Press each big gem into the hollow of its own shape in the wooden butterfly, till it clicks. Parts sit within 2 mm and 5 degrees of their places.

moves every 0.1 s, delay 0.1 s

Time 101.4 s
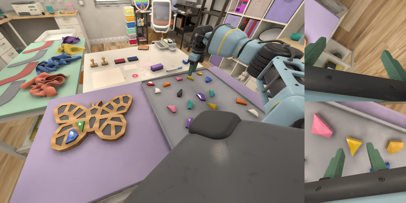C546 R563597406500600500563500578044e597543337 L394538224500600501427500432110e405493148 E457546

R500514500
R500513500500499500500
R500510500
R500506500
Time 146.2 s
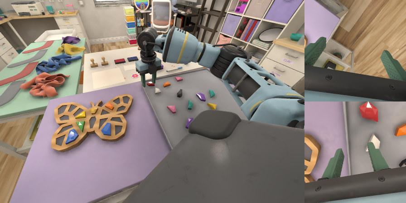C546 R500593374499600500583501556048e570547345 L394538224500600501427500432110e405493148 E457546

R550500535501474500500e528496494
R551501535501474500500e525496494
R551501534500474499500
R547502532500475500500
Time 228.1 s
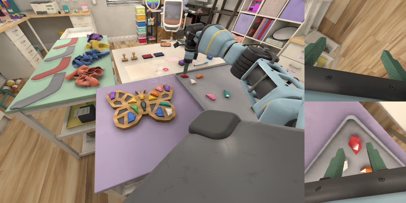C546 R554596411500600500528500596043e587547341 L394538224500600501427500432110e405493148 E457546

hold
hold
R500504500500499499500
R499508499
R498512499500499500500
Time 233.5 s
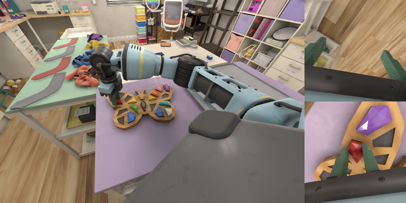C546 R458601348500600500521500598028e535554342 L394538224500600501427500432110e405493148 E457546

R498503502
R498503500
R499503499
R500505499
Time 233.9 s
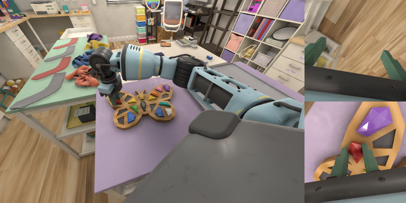C546 R458602348500600500521500598028e534554341 L394538224500600501427500432110e405493148 E457546

R501507499
R501509500
R501511500
R501513500
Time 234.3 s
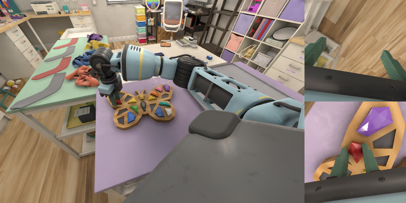C546 R458602349500600501521499598028e534554342 L394538224499600501427500432110e405493148 E457546

hold
R500512500
R500508500
R500504500
R500501500
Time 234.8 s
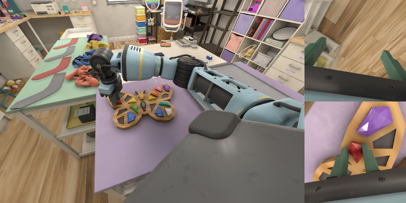C546 R458602348500600501521499598028e534555342 L394538224500600501427500432110e405493148 E457546

R500499500
R500498500
hold
hold
R500498500500500500510
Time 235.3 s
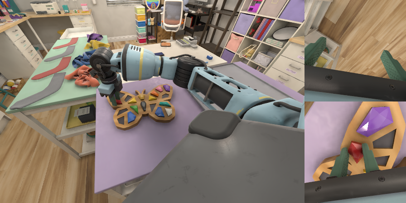C546 R458602348500600500521500598028e534554341 L394538224500600501427500432110e405493148 E457546

R500498500500500500505
hold
hold
R500498500
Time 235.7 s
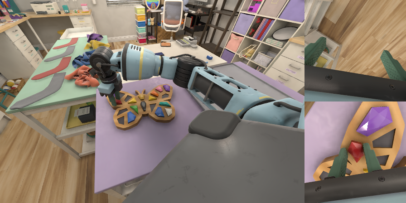C546 R458602348500600500521500598033e534554341 L394538224500600501427500432110e405493148 E457546

R500494499
R500489499
R501484500
R505483501
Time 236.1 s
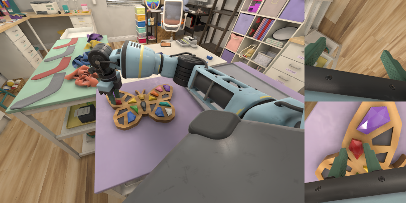C546 R458598348500600500521500598033e534553342 L394538224500600501427500432110e405493148 E457546

R512486502500502500500
R525492503500505500516
R539497505500507500500
R550500506499509500500
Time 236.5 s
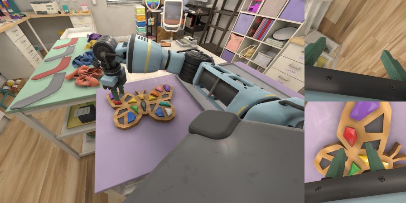C546 R466593349500600500526500597047e540551343 L394538224500600501427500432110e405493148 E457546

R557500507499511500500
R560500507500512499500
R561500507500512499500
R561501507499511500500
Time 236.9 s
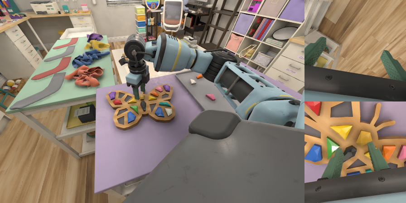C546 R491593352500600500542500591049e563552345 L394538224500600501427500432110e405493148 E457546

R561501508499511500500
R561500508500512499500
R561500507500512499500
R560500507499511500500
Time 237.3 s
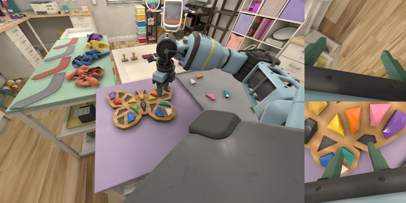C546 R518593356500600501557500582049e589549340 L394538224500600501427500432110e405493148 E457546

R561501508499511500500
R560500508500511500500
R560500507500512500500
R560500507500512500500e537482465
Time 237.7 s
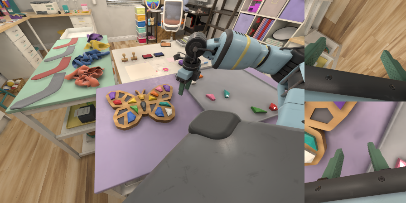C546 R544593359500600500570500571049e612542327 L394538224500600501427500432110e405493148 E457546

R560501507500512500500e532485464
R557502507500511500500e527488466
R552504507500509500500
R541506506500508500500
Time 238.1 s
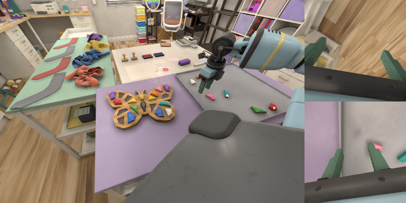C546 R570594363500600500581500558049e626536312 L394538224500600501427500432110e405493148 E457546

R526507503500505499500
R514506502500503499500
R506505501
R501503500
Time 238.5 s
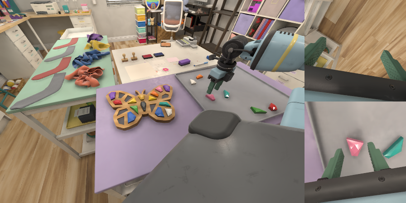C546 R581596364500600500585500552049e630533305 L394538224500600501427500432110e405493148 E457546

hold
hold
hold
R500504500500499500500
R500508501
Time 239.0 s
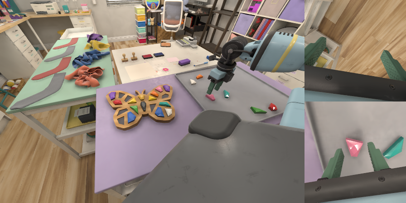C546 R581597364500600500585499552049e630533305 L394538224500600501427500432110e405493148 E457546

R499511501500499500500
R499513500
R500512500
R500510500
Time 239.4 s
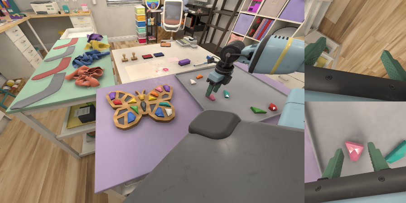C546 R580601364500600500584499554049e630533306 L394538224500600501427500432110e405493148 E457546

R500506500
R500502500500500500477
hold
R500500500
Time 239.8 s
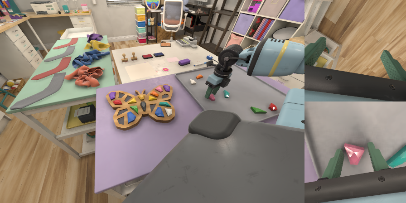C546 R580604364500600500584499554042e630533306 L394538224500600501427500432110e405493148 E457546

hold
R500499500
R500494500
R499487500500500500490
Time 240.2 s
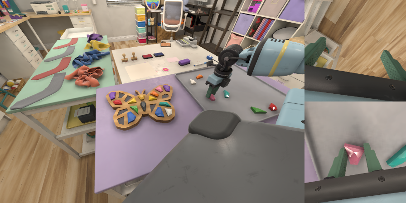C546 R580604364500600500584500554034e630533306 L394538224500600501427500432110e405493148 E457546

R497479500
R493475500
R482477500500502500500
R469483500500503500500
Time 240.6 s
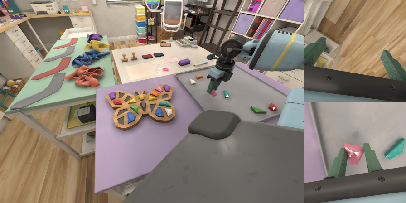C546 R578595364500600501585500553033e630533306 L394538224500600501427500432110e405493148 E457546

R455491501500505500500
R445498501499506500500
R439500501499506500500
R438500501500506500500
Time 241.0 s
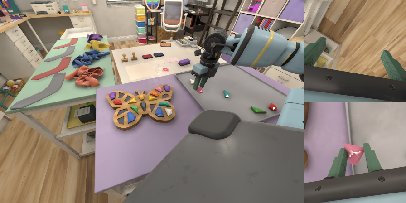C546 R557591364500600500589500546033e622537317 L394538224499600501427500432110e405493148 E457546

R437500501501507500500
R437500501501507500500
R438500501500507500500e448513531
R438499501500506500500e445510527
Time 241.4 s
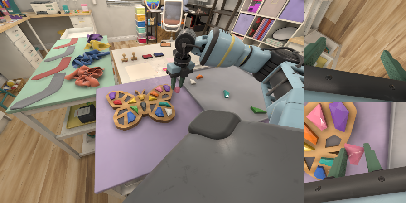C546 R529591364500600500593500537033e603546334 L394538224499600501427500432110e405493148 E457546

R437499501501506500500e444510522
R438500501501507501500e444508517
R437500501500507501500
R437500501500506500500
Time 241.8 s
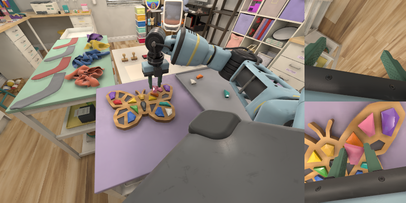C546 R502591365500600500596500527033e578550344 L394538224499600501427500432110e405493148 E457546

R438500501501506500500
R439501501501507501500
R444505501500506501500
R452508501500505500500
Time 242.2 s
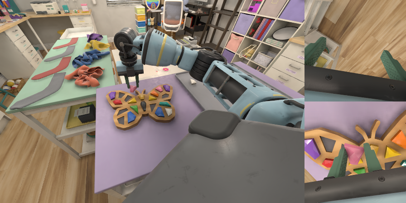C546 R475591365500600500599500517033e551551345 L394538224499600501427500432110e405493148 E457546

R466510501501503500500
R480510501501502501500
R491510501
R498507501
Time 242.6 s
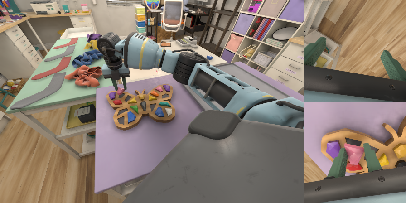C546 R462596365501600500599499513033e535551342 L394538224500600501427500432110e405493148 E457546

hold
hold
hold
R500506501
R501511502500501500500
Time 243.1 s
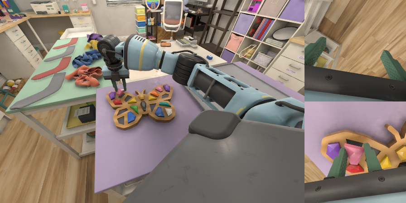C546 R461597365500600500599500513033e534552342 L394538224500600501427500432110e405493148 E457546

R501511501
R501507500
R501504501
R500502502
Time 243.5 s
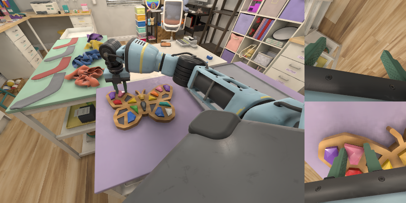C546 R462601365500600500599500512033e534554342 L394538224500600501427500432110e405493148 E457546

R499502502
R498502502
R498503500
R499503498
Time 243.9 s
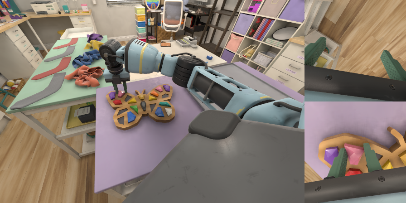C546 R461601366500600500599500512033e534554342 L394538224500600501427500432110e405493148 E457546

R501504498
R502504499
R501503501
R500505502
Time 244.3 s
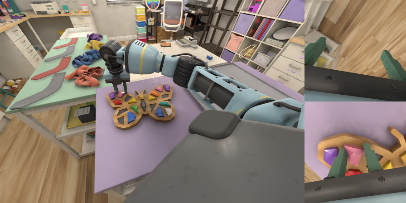C546 R462602365500600500599500512033e535554342 L394538224500600501427500432110e405493148 E457546

R500508502
R500510501
R500512501
R500513501
